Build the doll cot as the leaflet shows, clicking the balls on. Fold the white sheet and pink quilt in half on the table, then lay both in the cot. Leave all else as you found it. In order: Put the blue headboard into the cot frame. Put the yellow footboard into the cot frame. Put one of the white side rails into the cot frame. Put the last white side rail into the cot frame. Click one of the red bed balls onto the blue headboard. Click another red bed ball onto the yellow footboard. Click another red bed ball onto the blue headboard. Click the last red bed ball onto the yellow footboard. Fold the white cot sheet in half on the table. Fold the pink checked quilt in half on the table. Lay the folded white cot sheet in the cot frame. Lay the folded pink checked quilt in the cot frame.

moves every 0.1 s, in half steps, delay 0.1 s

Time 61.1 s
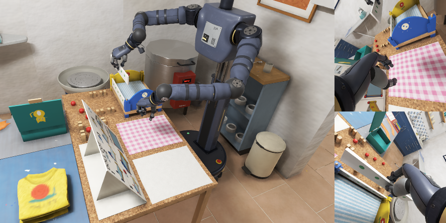C536 R453653554489597521410499456002t515536624i526553626m506554625r491538559l479538554e474605635 L499677475500600500574500433036t515479624i523428626m506428625r490460566l478461560e592624469

R595502544e505506525
R593506543e504508519
R593516545e507518516
R591522545e508522510
R587532542e507524505
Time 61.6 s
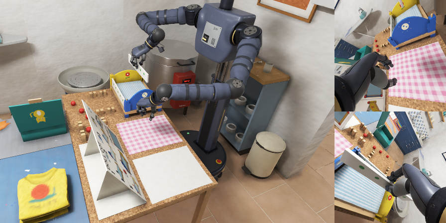C536 R479655567489597521410499456002t515536624i526553626m506554625r491538559l479538554e475607642 L499677475500600500574500433036t515479624i523428626m506428625r490460566l478461560e592624468

R582542539
R567554532
R550562524
R528558514
R511546504
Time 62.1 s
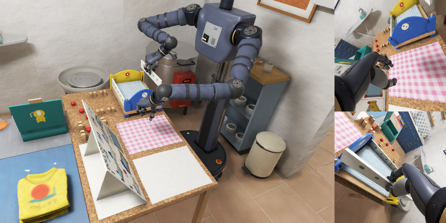C536 R497668576489597522410500456002t515536624i526553626m506554625r491538559l479538554e478617643 L499677475500600500574500433036t515479624i523428626m506428625r490460566l478461560e592624468

R504524501
R500506500
R500500500
hold
hold
R500502502497504505500
